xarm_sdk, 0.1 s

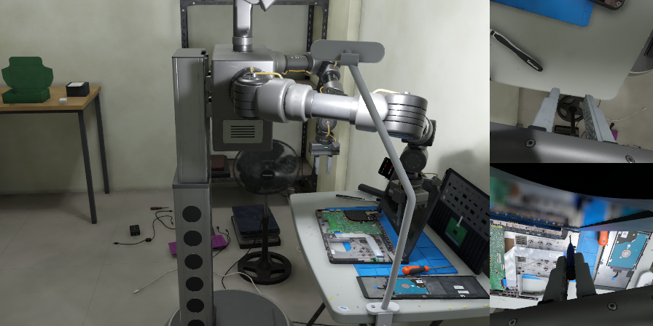R 523 -253 134, -4 -3 -100, 37 -93 1, 11. L 372 216 115, 0 0 -100, -100 -5 0, 33. Base. Camera 0 -1473 803, 4 93 -36, 100 -4 1
right.set_servo_cartesian([523.0, -252.8, 133.7, 179.3, 2.5, 21.5])
right.set_gripper_position(86)
left.set_servo_cartesian([372.4, 215.7, 115.2, 179.9, 0.0, -87.2])
left.set_gripper_position(256)
base.move(0.0, 0.0, 0.0)

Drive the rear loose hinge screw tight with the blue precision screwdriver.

right.set_servo_cartesian([520.7, -252.3, 138.5, 177.6, 2.0, 45.9])
right.set_gripper_position(2)
left.set_servo_cartesian([372.5, 215.5, 115.0, 179.9, 0.0, -87.2])
